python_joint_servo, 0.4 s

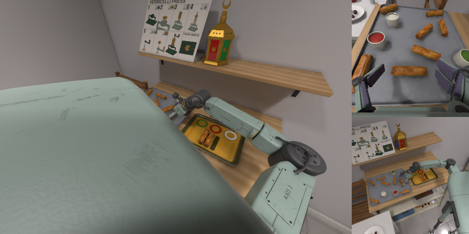R joints 1 87 -83 107 -88 51 -11, 463 548 57, -24 68 -69, 91 40 8, 114. Torso joints 619. Base. Head 58 42. Camera 200 71 515, 39 63 -67, 85 -53 0
arm.servo_j([0.019, 1.514, -1.453, 1.876, -1.542, 0.895, -0.184])
arm.gripper.move(0.114)
torso.move(0.619)
base.move(0.000, 0.000, 0.000)
head.move(1.014, 0.740)

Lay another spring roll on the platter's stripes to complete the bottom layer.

arm.servo_j([0.023, 1.488, -1.479, 1.880, -1.572, 0.866, -0.189])
